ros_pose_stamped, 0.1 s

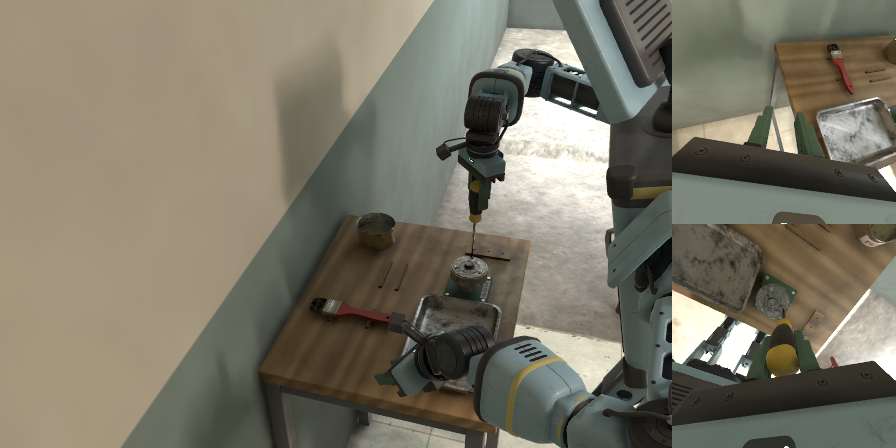R 371 -119 229, 1 0 -100, 66 -75 0, 29. L 438 367 179, 64 -30 -71, -42 -91 1, 31. Base. Camera 209 1133 1053, 30 -76 -57, -94 -33 -7
right_pose: {position: {x: 0.3712, y: -0.1189, z: 0.2287}, orientation: {x: -0.936, y: -0.351, z: -0.004, w: 0.001}}
right_gripper: {position: 0.0289}
left_pose: {position: {x: 0.4375, y: 0.3674, z: 0.1788}, orientation: {x: 0.903, y: -0.196, z: 0.373, w: 0.085}}
left_gripper: {position: 0.0312}
base: {forward: 0.0000, left: 0.0000, turn_left: 0.000}

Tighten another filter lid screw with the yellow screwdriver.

right_pose: {position: {x: 0.3705, y: -0.1152, z: 0.2277}, orientation: {x: -0.995, y: -0.102, z: -0.003, w: 0.003}}
right_gripper: {position: 0.0008}
left_pose: {position: {x: 0.4375, y: 0.3673, z: 0.1790}, orientation: {x: 0.903, y: -0.196, z: 0.373, w: 0.085}}
base: {forward: 0.0001, left: 0.0000, turn_left: 0.000}
